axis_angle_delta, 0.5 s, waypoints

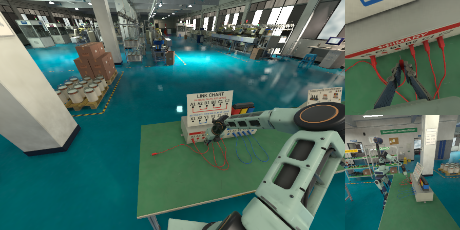R 577 -63 68, 28 9 -96, 26 -96 -1, 12. Base. Camera 6 143 752, 79 7 -61, 9 -100 0

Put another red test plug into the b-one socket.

position: 0.5 0.2 -0.1; rotation: -0.98 0.19 -0.11 0.5; gripper: 0.0
base: 0.0 0.0 0.0
